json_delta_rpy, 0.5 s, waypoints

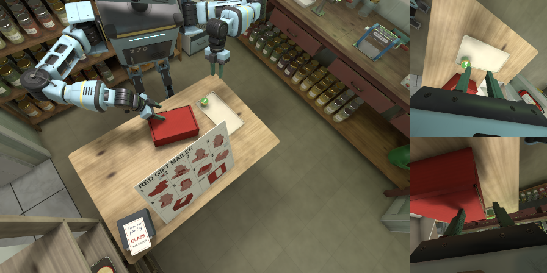R 477 -51 92, 6 64 -77, -100 4 -5, 62. L 418 262 197, 34 1 -94, 81 50 30, 34. Base. Camera 988 -118 950, -34 24 -91, 38 92 10

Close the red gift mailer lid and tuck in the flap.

{"right": {"position": {"x": 5.6, "y": -35.0, "z": 40.5}, "rotation": {"roll": -3.0, "pitch": -4.2, "yaw": 7.4}, "grip": 0.47}, "left": {"position": {"x": 0.0, "y": 0.1, "z": -0.2}, "rotation": {"roll": 0.2, "pitch": 0.0, "yaw": 0.1}}, "base": {"forward": 0.3, "left": 0.4, "turn_left": 0.0}}
